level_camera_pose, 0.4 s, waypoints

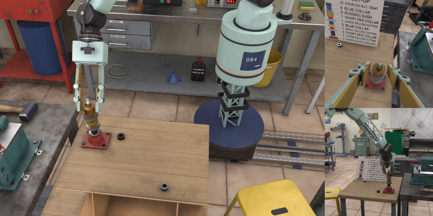R -283 791 875, -4 77 -64, -100 0 6, 58. Base. Camera 994, 0 68 74, 100 0 0
R429698469496577436400500506058 B500500500

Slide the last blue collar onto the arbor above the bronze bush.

R433693478493579439401502513058
